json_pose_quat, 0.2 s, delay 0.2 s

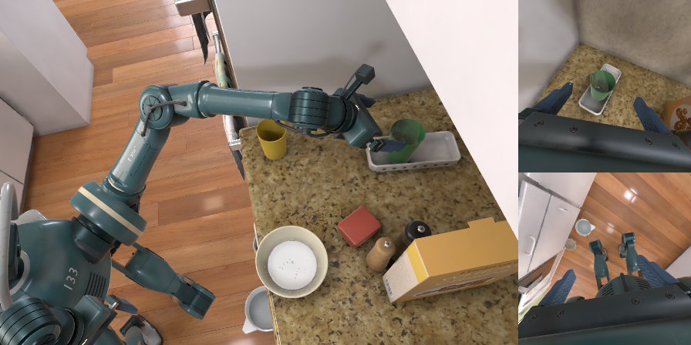R 286 38 124, 0 0 -100, 0 -100 0, 110. L 505 670 182, 45 62 -64, 82 -58 1, 110. Camera 608 222 797, -36 32 -88, 81 57 -13
{"right": {"position": [0.286, 0.038, 0.124], "rotation": [0.000, -1.000, 0.000, 0.000], "gripper": 0.110}, "left": {"position": [0.505, 0.670, 0.182], "rotation": [0.190, -0.802, -0.420, -0.379], "gripper": 0.110}}

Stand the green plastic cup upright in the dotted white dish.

{"done": true}
